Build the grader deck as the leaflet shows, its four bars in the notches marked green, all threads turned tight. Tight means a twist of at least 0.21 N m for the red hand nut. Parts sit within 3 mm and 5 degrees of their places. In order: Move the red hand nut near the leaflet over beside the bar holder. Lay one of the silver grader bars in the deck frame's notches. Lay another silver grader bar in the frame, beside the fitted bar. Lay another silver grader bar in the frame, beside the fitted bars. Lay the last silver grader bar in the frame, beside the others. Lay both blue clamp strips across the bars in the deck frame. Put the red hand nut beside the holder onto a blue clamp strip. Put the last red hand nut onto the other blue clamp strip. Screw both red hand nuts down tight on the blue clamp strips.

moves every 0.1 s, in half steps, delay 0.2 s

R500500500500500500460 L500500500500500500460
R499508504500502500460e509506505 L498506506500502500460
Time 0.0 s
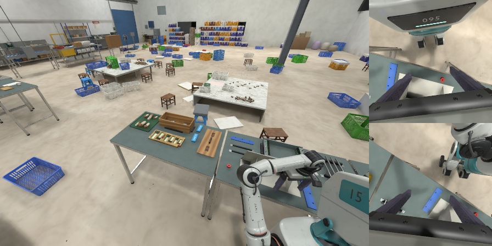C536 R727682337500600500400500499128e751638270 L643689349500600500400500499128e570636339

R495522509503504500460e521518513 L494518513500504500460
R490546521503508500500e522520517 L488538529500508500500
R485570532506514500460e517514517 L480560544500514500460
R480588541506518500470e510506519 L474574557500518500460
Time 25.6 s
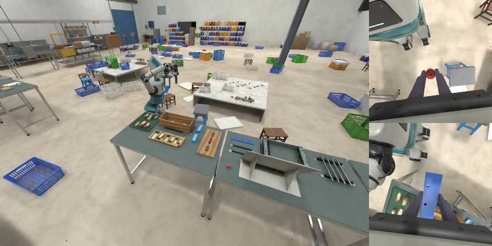C536 R445669677499599485600500491049e384629654 L468694789500600501519499598030e453647858

B521499483
R500500500 L499500502 B516500487
B510500491
B504500496
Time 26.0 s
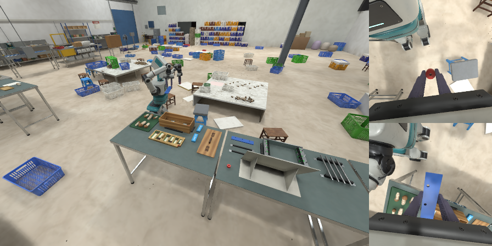C536 R451668671497599485599500483049e389628652 L483694780500600501527499596030e470647851

hold
hold
hold
hold
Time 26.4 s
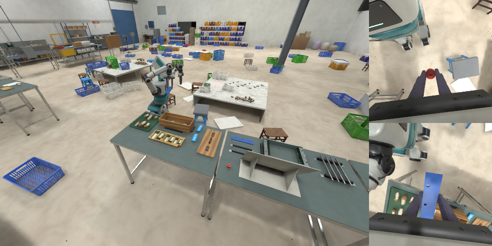C536 R453669669497599486598500482049e390628652 L486694779500600501528499596030e474647850

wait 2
B501500500
B504500499
B509500498
B513500497
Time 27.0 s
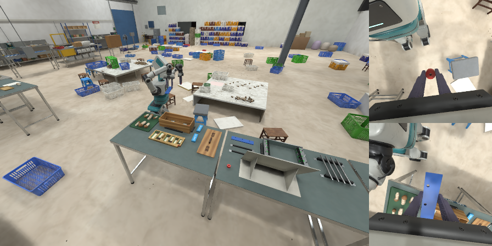C536 R453668669497599485598500482049e390628652 L486694779500600500528499596030e474647850

B517500496
B521500496
B525500495
B528500494
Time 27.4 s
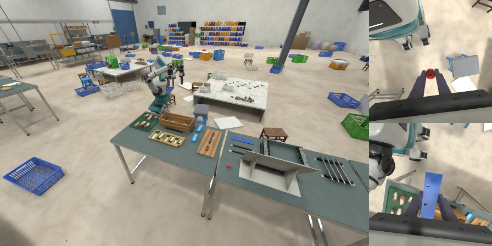C536 R456669668497599485598500481049e394629651 L490694777500600500529499596030e480647848

B532500493
B536500492
B540499491
B543499491
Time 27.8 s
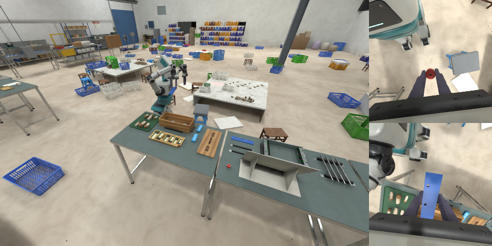C536 R467668665497599486598500479049e404629649 L504694773500600500531499595030e494647844

B546500490
B549500489
B552499489
B556499488
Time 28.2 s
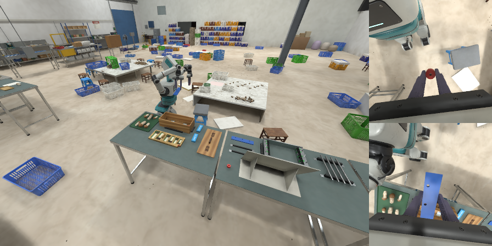C536 R483669659497599486597500476049e419629645 L522694766500600500534499594030e514647838

B558499487
B561500487
B563500487
B565499486
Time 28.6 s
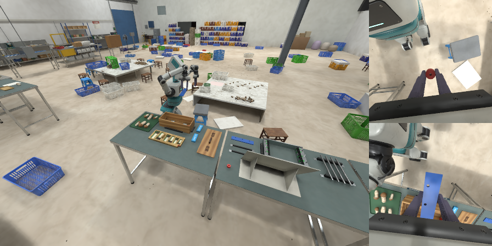C536 R503668651496599486596500473049e438629639 L546694757500600500537499593030e541647829

B567499485
B569499485
B571499485
B572499485
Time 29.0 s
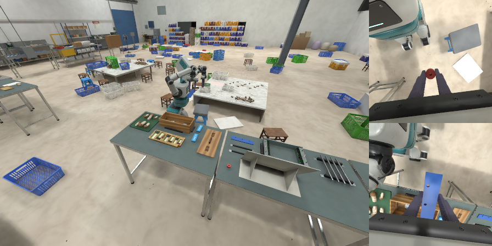C536 R526668641496599486595500469049e461628632 L573694745500600500541499591030e571647817

B573499484
B574499484
B575499484
B575499484
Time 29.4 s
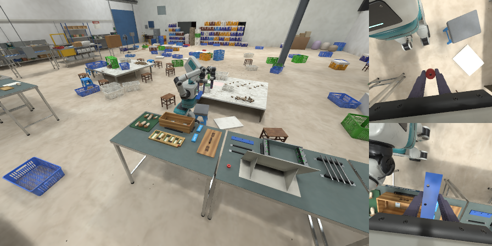C536 R551668628495599486593500464049e486629623 L603694730500600500545499589030e604647802

B575498483
B576498483
B576499484
B575499484
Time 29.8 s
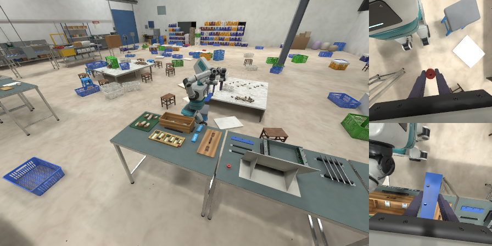C536 R576668614494599486592500460049e511629611 L634694713500600500549500587030e638647785

B575499484
B574499484
B573499484
B571499484
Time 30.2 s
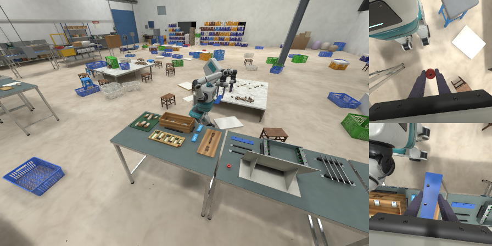C536 R601668598493599487589500455049e536628599 L664694694500600500554500584030e672647766

B570499485
B569499486
B567499486
B565499486
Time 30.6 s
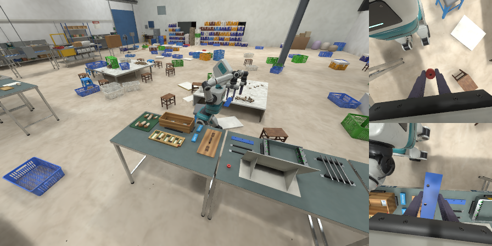C536 R624668582493599487587500451049e559629586 L691694675500600500558499582030e703647746

B562499486
B560500487
B557500488
B555499488
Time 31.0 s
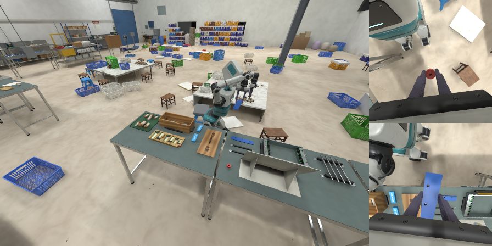C536 R642669569492599487585500448049e579628573 L712694659500600500561499579030e730647727

B552499488
B549500489
B545500491
B542500491
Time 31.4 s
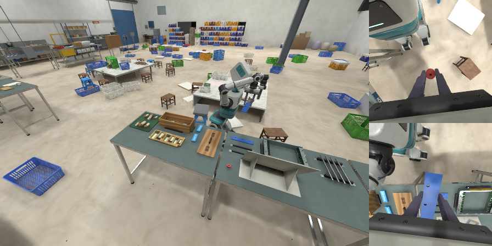C536 R661669553492599488583500444049e596628562 L735694640500600500564499577030e752647710

B539499492
B535499492
B531500493
B528500494
